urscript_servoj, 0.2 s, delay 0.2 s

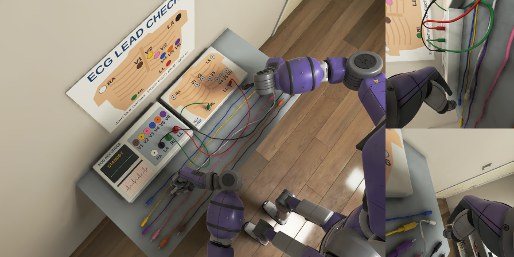R joints 94 46 -90 91 37 -113 92, 491 -369 79, -35 -37 -86, 54 -83 13, 6, tips 15 32 124, 15 62 126, 6 43 74, -10 40 66. L joints 54 33 -60 110 -24 -101 26, 500 237 58, 14 81 -57, -99 12 -8, 6, tips 15 -32 124, 15 -62 126, 7 -44 74, -10 -40 66. Torso joints 451. Base. Camera 401 243 1054, 20 -21 -96, -75 -66 -1
servoj([1.6353, 0.8114, -1.5679, 1.5941, 0.6434, -1.9668, 1.6056]) # right
rq_move(240) # right
set_thumb([0.015, 0.032, 0.124]) # right
set_index([0.015, 0.062, 0.126]) # right
set_middle([0.006, 0.043, 0.074]) # right
set_ring([-0.010, 0.040, 0.066]) # right
servoj([0.9488, 0.5813, -1.0527, 1.9162, -0.4130, -1.7653, 0.4483]) # left
rq_move(239) # left
set_thumb([0.015, -0.032, 0.124]) # left
set_index([0.015, -0.062, 0.126]) # left
set_middle([0.007, -0.044, 0.074]) # left
set_ring([-0.010, -0.040, 0.066]) # left
set_torso([0.451])
set_base([0.000, 0.000, 0.0000])

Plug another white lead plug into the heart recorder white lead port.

servoj([1.6540, 0.7680, -1.6894, 1.5589, 0.5349, -1.9198, 1.3806]) # right
rq_move(239) # right
set_index([0.015, -0.063, 0.126]) # left
set_middle([0.007, -0.043, 0.073]) # left
set_ring([-0.010, -0.040, 0.065]) # left
set_base([0.000, 0.000, 0.0003])
